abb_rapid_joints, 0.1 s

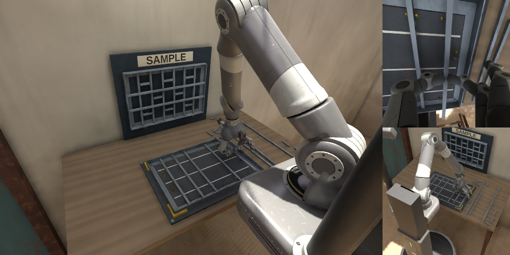R joints -21 43 -34 123 25 27 46, 482 -114 52, -3 -17 -98, 4 -98 17, 3, tips 0 -15 157, 30 95 176, 0 11 159, -30 95 176. Torso joints 809. Base. Camera -110 457 680, 74 -41 -53, -47 -88 3
MoveAbsJ [-21.4,43.0,-33.9,123.0,24.8,27.4,46.4], vmax, fine, tool0;
g_MoveTo 3.1;
Set_thumb [0.0,-15.0,156.9];
Set_index [30.3,95.2,176.0];
Set_middle [0.0,11.4,159.4];
Set_ring [-30.3,95.4,175.8];
Set_torso [808.8];
Set_base [0.0,0.0,0.0];

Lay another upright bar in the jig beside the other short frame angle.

MoveAbsJ [-21.1,43.4,-33.4,122.9,25.3,26.9,46.4], vmax, fine, tool0;
g_MoveTo 0.0;
Set_thumb [0.0,-1.3,148.6];
Set_index [30.3,94.9,176.1];
Set_middle [0.0,-10.3,145.4];
Set_ring [-30.3,95.0,176.0];
Set_base [-0.1,0.0,0.0];
